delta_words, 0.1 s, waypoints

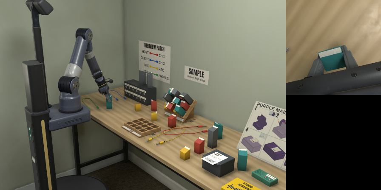R -261 812 2340, 40 92 -1, -3 0 -100, 40. Base. Camera 884, 0 31 95, 100 1 0

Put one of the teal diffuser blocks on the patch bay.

R right 8 up 56 away 10 tipaway 0 close 10 B500500500
